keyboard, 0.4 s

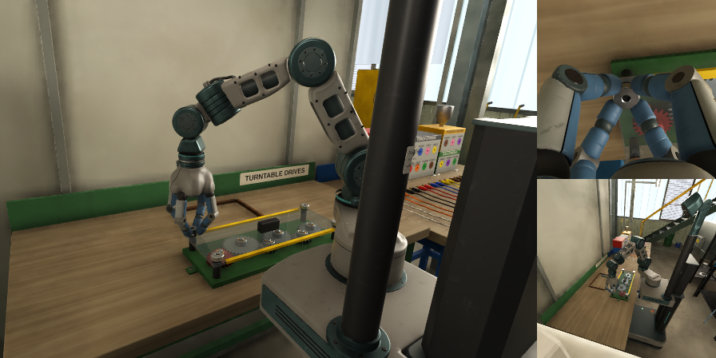R -167 365 743, 0 100 0, 96 0 -28, 21, tips 0 -20 157, 20 0 157, 0 20 157, -20 0 157. Base. Camera 443, 2 30 96, 100 -6 0

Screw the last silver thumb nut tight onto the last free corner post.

> e47 x15
